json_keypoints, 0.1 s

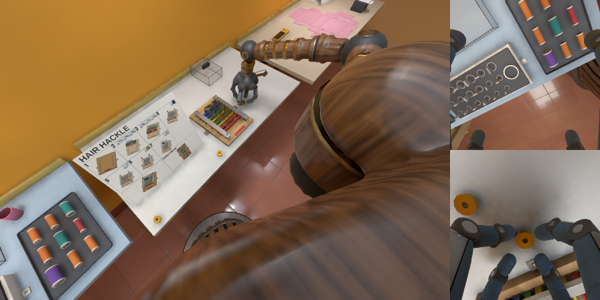R 641 -542 38, 0 0 -100, -49 87 0, 45, tips 0 -32 179, 32 0 179, 0 33 179, -33 0 179. L 413 621 336, 0 0 -100, 50 -87 0, 195, tips 0 110 179, 110 0 179, 0 -110 179, -110 0 179. Base. Camera 88 -36 766, 40 -27 -88, -56 -83 0
{"right": {"points": [641.6, -542.5, 158.1, 657.4, -570.8, 38.0, 625.4, -513.8, 38.2], "thumb": [0.0, -32.3, 178.7], "index": [32.1, 0.0, 178.7], "middle": [0.2, 32.6, 179.1], "ring": [-32.5, 0.3, 178.7]}, "left": {"points": [413.0, 620.8, 456.2, 466.9, 527.2, 336.5, 359.4, 713.9, 335.9], "thumb": [0.0, 109.7, 178.8], "index": [109.8, 0.0, 178.8], "middle": [0.0, -109.8, 178.8], "ring": [-109.8, 0.0, 178.8]}, "base": [0.0, 0.0, 0.000]}

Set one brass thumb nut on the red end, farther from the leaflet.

{"right": {"points": [641.2, -542.5, 141.3, 657.0, -570.9, 21.2, 625.0, -514.1, 21.3], "thumb": [0.0, -32.5, 178.5], "index": [31.8, 0.0, 178.5], "middle": [0.2, 32.3, 179.0], "ring": [-32.9, 0.3, 179.0]}, "left": {"points": [413.1, 620.8, 456.2, 467.0, 527.1, 336.5, 359.5, 713.8, 335.8]}, "base": [0.1, -0.1, 0.000]}
